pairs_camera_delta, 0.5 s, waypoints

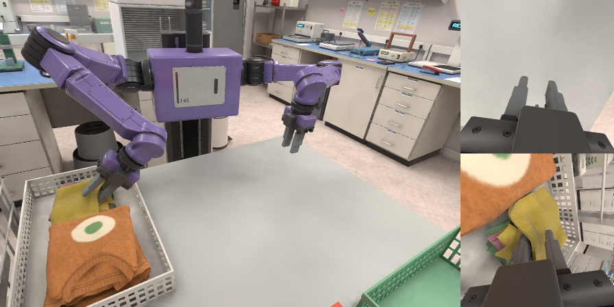R -357 105 685, -75 65 13, -60 -57 -57, 26. L 196 -24 852, -13 83 54, -49 -53 69, 30. Base. Camera 1319, 5 -86 -51

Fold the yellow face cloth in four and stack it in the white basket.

R: position x=+1 y=-16 z=-5 rotation rx=-0.1 ry=-0.1 rz=+0.0 grip=-12 | L: position x=+0 y=+0 z=-1 | base forward=+0 left=+0 turn_left=+0.0
